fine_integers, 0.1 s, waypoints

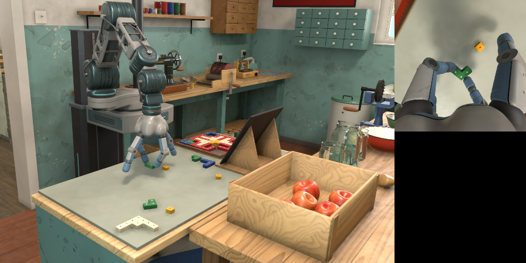R 460 -247 64, 0 0 -100, 100 0 0, 31, tips 0 -26 157, 106 0 151, 0 24 157, -107 0 151. Base. Camera 1306 -1052 507, -61 74 -28, 77 64 3
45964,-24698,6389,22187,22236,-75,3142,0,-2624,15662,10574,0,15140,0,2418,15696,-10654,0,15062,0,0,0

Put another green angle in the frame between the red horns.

46061,-22767,7051,22119,22328,-78,1686,0,-2169,15544,10663,0,15138,0,1746,15407,-10512,0,15222,16,2,-6
